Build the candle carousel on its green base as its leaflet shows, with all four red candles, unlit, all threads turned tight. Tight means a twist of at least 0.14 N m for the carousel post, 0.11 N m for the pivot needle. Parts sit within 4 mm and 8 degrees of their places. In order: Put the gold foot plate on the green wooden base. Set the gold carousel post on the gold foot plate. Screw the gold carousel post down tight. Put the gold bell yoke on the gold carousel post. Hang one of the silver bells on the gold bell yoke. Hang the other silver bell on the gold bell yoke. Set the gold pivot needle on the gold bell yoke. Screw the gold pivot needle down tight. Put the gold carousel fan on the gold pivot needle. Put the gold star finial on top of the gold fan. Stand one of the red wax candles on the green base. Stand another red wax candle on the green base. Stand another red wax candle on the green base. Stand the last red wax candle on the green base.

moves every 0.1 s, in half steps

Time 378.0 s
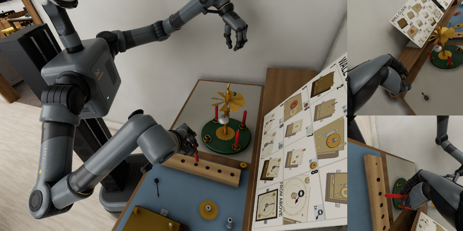C541 R497623346556582509483500599004t516534623i524554625m506556625r486543556e396613304 L551586452500600500436500577015t517469623i525437624m506437624r487459567e467576512

Re484446471
hold
R500500500
hold
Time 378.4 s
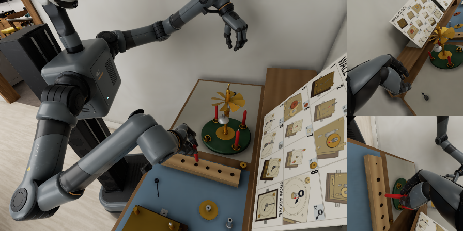C541 R497623346556582510483500599004t516534623i524554625m506556625r486543556e394606301 L551586452500600500436500577015t517469623i525437624m506437624r487459567e467576512

hold
R516490538499494502500
R534482576496486503500
R541486588495484502500
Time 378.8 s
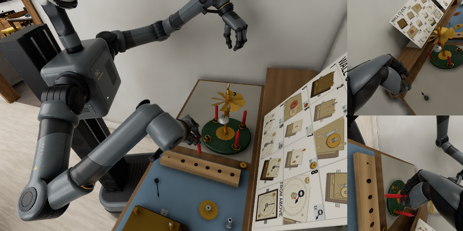C541 R502621357555583512477502597004t516534623i524554625m506556625r486543556e402603300 L551586452500600500436500577015t517469623i525437624m506437624r487459567e467576512

R540494590496486503500
R539496592496484503500
R535498585497484501500
R525512562498490499500
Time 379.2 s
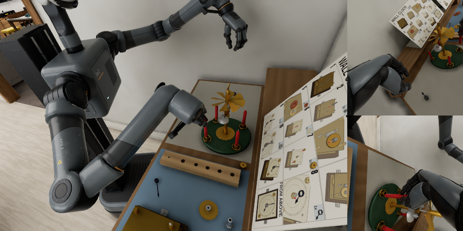C541 R510621375552584515466504594004t516534623i524554625m506556625r486543556e422602303 L551586452500600500436500577015t517469623i525437624m506437624r487459567e467576512

R513526534500494500500
R505520512
R499506502
hold
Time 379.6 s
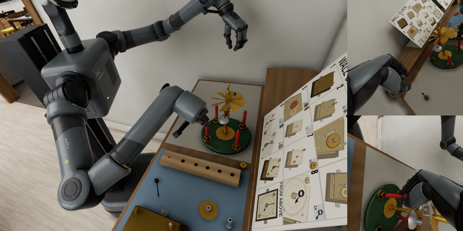C541 R511624378551585516465504593004t516534623i524554625m506556625r486543556e425604305 L551586452500600500436500577015t517469623i525437624m506437624r487459567e467576512

hold
hold
hold
hold
R502506501
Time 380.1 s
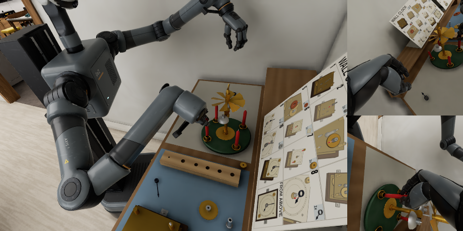C541 R511625378551584516465504593004t516534623i524554625m506556625r486543556e425604305 L551586452500600500436500577015t517469623i525437624m506437624r487459567e467576512

R502512501501500503500
R502512501
R502510501
R500510500
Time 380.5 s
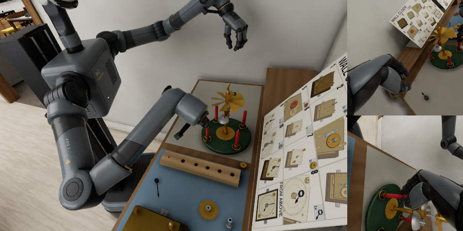C541 R511627378550585516465503593004t516534623i524554625m506556625r486543556e425605305 L551586452500600500436500577015t517469623i525437624m506437624r487459567e467576512

R498510499
hold
hold
hold
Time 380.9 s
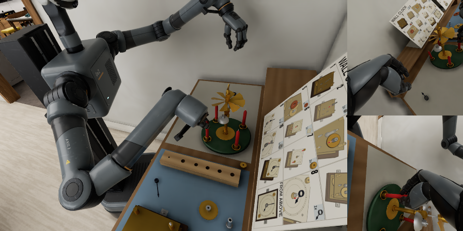C541 R511628378550585516465503593004t516534623i524554625m506556625r486543556e425605305 L551586452500600500436500577015t517469623i525437624m506437624r487459567e467576512

R499506502
R499512502
R500516500
R501516498
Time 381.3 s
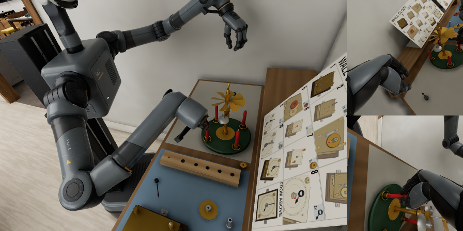C541 R511631378550585516465503593004t516534623i524554625m506556625r486543556e424606305 L551586452500600500436500577015t517469623i525437624m506437624r487459567e467576512

Rt503513496
hold
hold
hold
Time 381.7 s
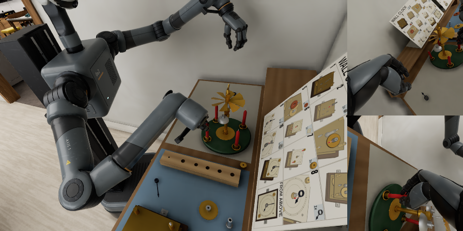C541 R511631378550585516465503593004t517534623i524554625m506555625r486543556e424606305 L551586452500600500436500577015t517469623i525437624m506437624r487459567e467576512

Rt501508498i500497499m500496498
Rt500501500i500499500m500499500
Rt500499500i500501500m500501500
Rt500499500i500502500m500502500
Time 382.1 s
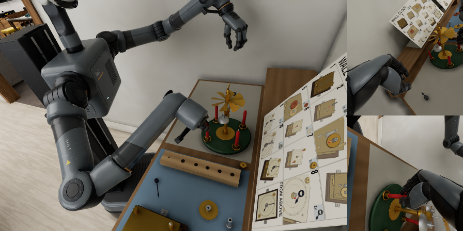C541 R511631378550585516465503593007t516532624i524555625m506557625r486543556e424606305 L551586452500600500436500577015t517469623i525437624m506437624r487459567e467576512

Rt500498500i500503500m500502500
Rt500498500i500503500m500503500
Rt500493500i501510500m500509500r500499503
Rt500488500i501513500m500513500r500498506
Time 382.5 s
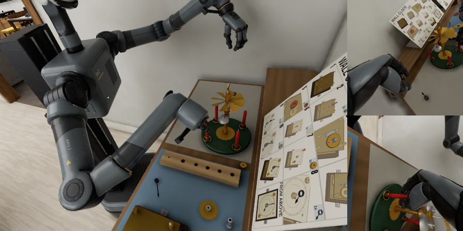C541 R511632378550585516465503593019t516528624i525562625m506563625r487542558e424606305 L551586452500600500436500577015t517469623i525437624m506437624r487459567e467576512

Rt500487500i501515500m500514500r500497506
Rt500493500i501510500r500498506
Rr500499505
hold
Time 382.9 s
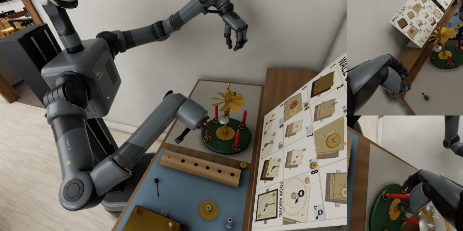C541 R511632378550585516465503593040t516518624i526575625m506575625r487540565e424606306 L551586452500600500436500577015t517469623i525437624m506437624r487459567e467576512

hold
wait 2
R500498500
R500496500
R500492500
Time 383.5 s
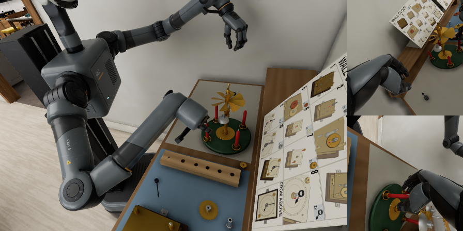C541 R511631378550585516465503593040t516518624i526575625m506575625r487540566e424606305 L551586452500600500436500577015t517469623i525437624m506437624r487459567e467576512

R499484502
R500466500
R496454495
R488454489500500504500
